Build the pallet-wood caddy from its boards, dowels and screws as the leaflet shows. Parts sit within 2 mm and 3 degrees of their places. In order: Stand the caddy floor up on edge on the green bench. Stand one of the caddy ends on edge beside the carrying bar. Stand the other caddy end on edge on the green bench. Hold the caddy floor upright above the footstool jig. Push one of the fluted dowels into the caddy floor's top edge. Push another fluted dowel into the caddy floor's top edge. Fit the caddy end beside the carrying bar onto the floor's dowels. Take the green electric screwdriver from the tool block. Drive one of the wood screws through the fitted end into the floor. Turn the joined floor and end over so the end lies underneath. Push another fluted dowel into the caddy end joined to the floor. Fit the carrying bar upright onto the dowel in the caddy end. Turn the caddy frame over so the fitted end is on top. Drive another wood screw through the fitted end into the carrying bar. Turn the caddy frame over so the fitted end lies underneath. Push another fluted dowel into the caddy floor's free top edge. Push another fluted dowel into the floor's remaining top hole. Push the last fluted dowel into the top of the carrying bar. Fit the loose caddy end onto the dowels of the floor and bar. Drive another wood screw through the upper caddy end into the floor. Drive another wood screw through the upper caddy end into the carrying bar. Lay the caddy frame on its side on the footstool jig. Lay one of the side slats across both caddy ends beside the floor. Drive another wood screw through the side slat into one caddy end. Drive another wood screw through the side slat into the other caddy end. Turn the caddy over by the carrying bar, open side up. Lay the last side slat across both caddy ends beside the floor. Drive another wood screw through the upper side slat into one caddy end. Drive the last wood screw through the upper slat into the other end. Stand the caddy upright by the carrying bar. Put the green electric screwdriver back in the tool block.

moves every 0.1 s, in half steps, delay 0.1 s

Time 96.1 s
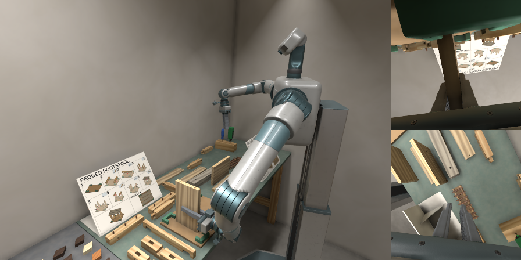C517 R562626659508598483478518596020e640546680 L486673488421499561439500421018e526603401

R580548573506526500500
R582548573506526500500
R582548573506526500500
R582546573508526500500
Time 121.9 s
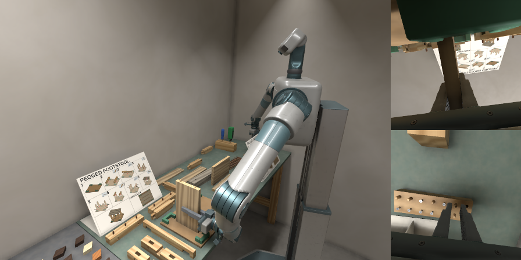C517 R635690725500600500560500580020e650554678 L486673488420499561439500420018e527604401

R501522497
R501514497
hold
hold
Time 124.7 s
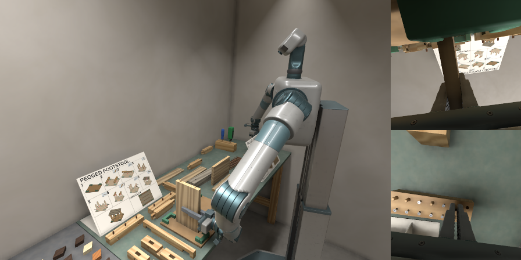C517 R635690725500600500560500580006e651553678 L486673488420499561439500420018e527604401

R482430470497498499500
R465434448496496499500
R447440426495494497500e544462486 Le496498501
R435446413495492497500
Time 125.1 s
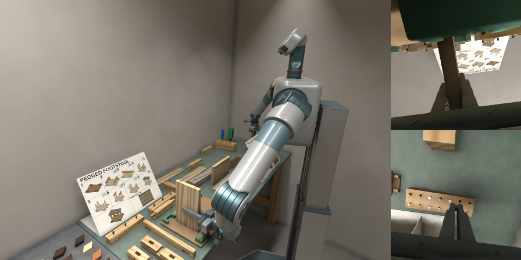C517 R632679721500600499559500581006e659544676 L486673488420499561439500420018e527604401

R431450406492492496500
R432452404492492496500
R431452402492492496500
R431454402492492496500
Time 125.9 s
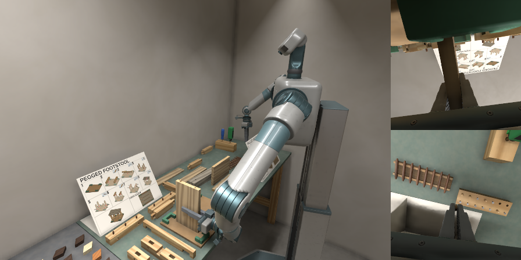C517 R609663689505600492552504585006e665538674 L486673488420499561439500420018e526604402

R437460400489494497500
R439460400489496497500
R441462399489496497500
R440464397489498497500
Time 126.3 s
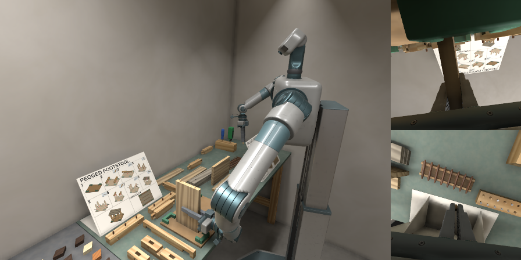C517 R596655669508599486549508587006e660540676 L486673488420499561439500420018e526604402

R442466395489498497500
R442466390488498495500
R441466386486498496500
R441466384486500496500
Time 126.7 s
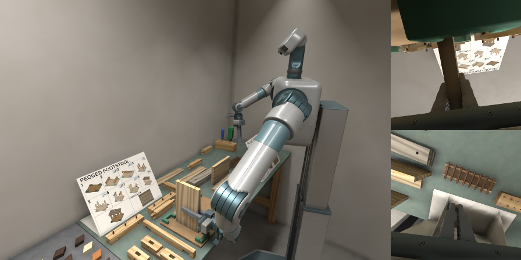C517 R586649651510597480548513587006e652545678 L486673488420499561439500420018e526604402

R442468382487500498500
R443470379487500498500e422532512
R445472379487502498500e417530509
R446472381487502498500e412530507
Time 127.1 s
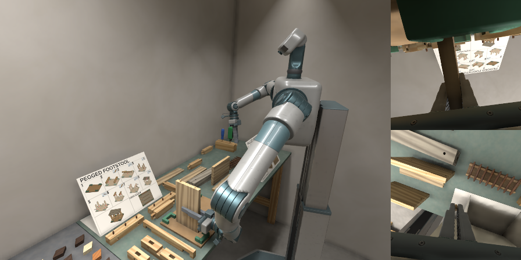C517 R576644631512595473548518586006e639551680 L486673488421499561439500421018e526604402

R448474380487504498500e411534503
R447476378487504498500e403536499
R447478378487504500500e400536494
R449478378489504499500
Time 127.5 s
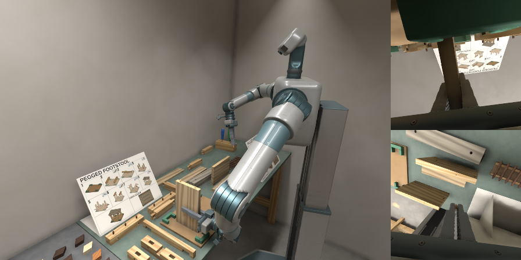C517 R566640610513593466550524583006e623557680 L486673488421499561439500421018e526604402

R450480380489504499500
R449480378492506500500
R449482378492506500500
R449482378494506502500
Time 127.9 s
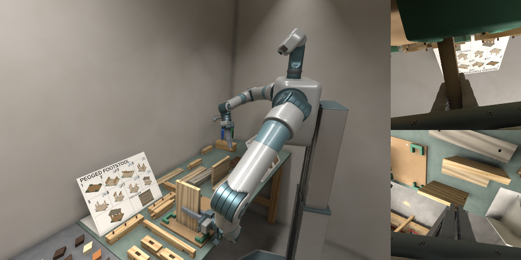C517 R557636589513591460553528580006e603564676 L486673488421499561439500421018e526604401

R449484378496506501500e374532454
R449484378e369528445
R450484380501506502500e368524434
R449484384
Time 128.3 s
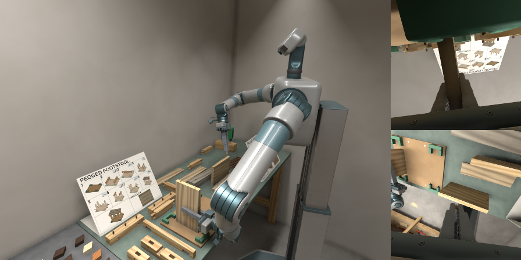C517 R548634568511590458555529578006e581569667 L486673488421499561439500421018e526604401

R450484388503506501500
R451484392505504503500
R452484394507504502500
R451484396508504504500
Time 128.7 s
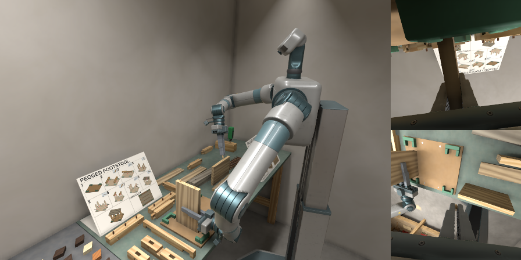C517 R539631548509591460557527577006e560572652 L486673488421499561439500421018e526604401

R451486396509504503500
R451486396512504505500e398488388
R449484397512504505500e401476380
R447482397514502504500e409472378
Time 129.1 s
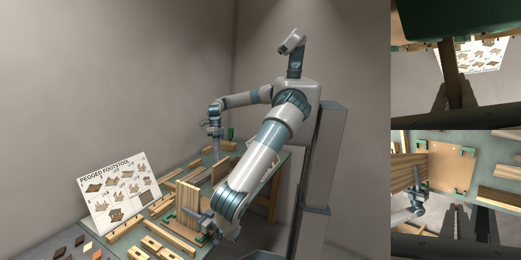C517 R530629530507594466559523578006e542570632 L486673487421499561439500421018e526604401

R447482397514502504500
R447482399516502503500
R445482400518502505500
R445482400519502507500
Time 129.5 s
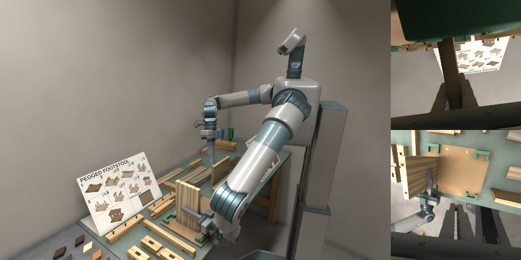C517 R521627514506596474559518579006e531567615 L486673487421498561439500421018e526604401

R445482400519502507500
R444480400521502506500
R444478400521502506500
R444480402521502506500e482454344
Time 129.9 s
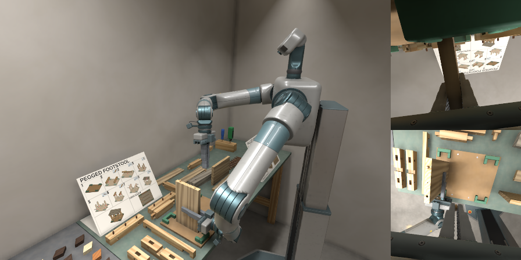C517 R511624496503599486559510580006e522560590 L486673487421499561439500421018e526604401

R450490413518502505500e493462358
R458502427516500505500
R470524453
R486540475
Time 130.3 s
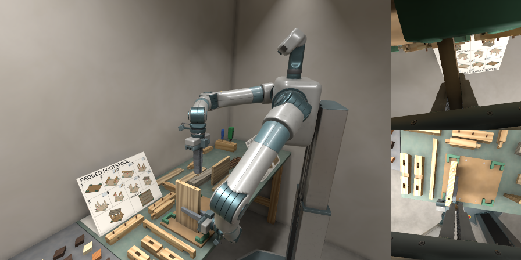C517 R501623479501600499560500580006e521553561 L486673487421499561439500421018e526604402

R494544494501500502500
R500534500
R503518501
R504508501
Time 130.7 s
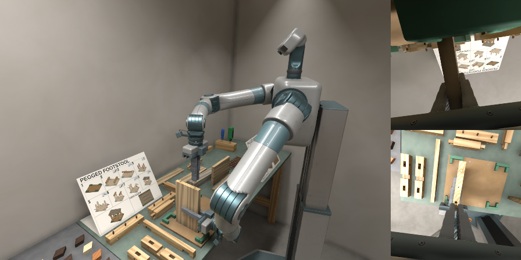C517 R500630477500600500560500580006e522557559 L486673487421499561439500421018e526604401

hold
hold
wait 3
R504498505
hold
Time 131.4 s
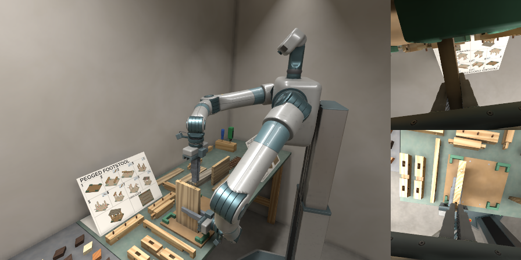C517 R500630477500600500560500580006e522557559 L486673487421498561439500421018e526604401

hold
R503498503
hold
hold
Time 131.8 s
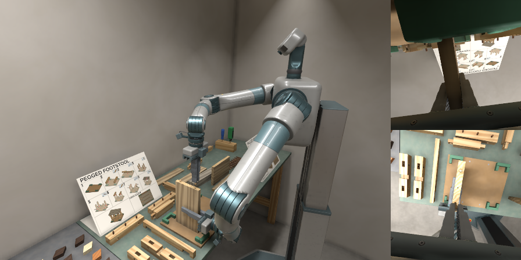C517 R500630477500600500560500580006e521558560 L486673487421498561439500421018e526604402

R503502501
R503506501
R503512501
R500516500
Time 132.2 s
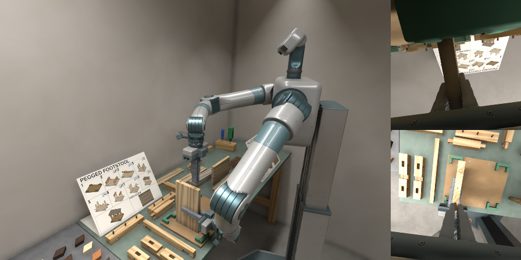C517 R500631477500600500560500580006e522558560 L486673487421499561439500421018e526604402

R500518500
R502518499
R503516501
R503514501
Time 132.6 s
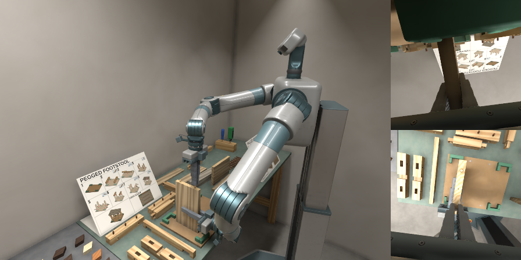C517 R500635477500600500560500580006e522560559 L486673487421498561439500421018e526604401

R503512501
R503512503
R501510504
R501508504
